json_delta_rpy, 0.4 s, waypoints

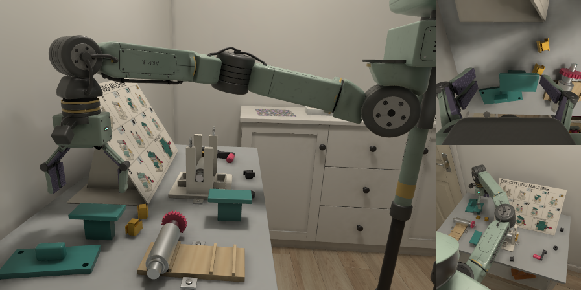R 802 274 867, 0 0 -100, -98 -18 0, 116. Base. Camera 444 753 1118, 21 -94 -28, -97 -22 2

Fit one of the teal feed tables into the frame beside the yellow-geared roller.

{"arm": {"position": {"x": -24.9, "y": 10.9, "z": -0.1}, "rotation": {"roll": 0.0, "pitch": 0.1, "yaw": -0.6}}}
